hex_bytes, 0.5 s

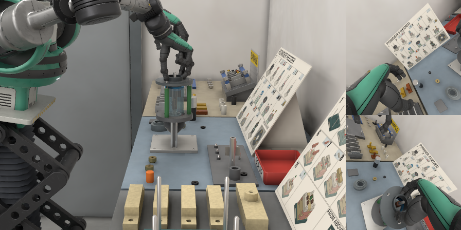R 8 256 1404, -1 100 1, 81 1 58, 42, tips 15 16 124, 24 73 125, 6 73 125, -10 40 58, -21 40 53. L -9 203 1671, 1 100 2, -100 1 4, 62, tips 15 -8 124, 23 -85 126, 6 -85 125, -10 -40 66, -22 -39 59. Base. Camera 475, 0 26 97, 100 -1 0

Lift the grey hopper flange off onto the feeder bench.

72B78E5B88167F681DB86800800800800800800800800800800800800800800800D1376680F7FA811AE85A3800800800800800800800800800800800800800800800800800800
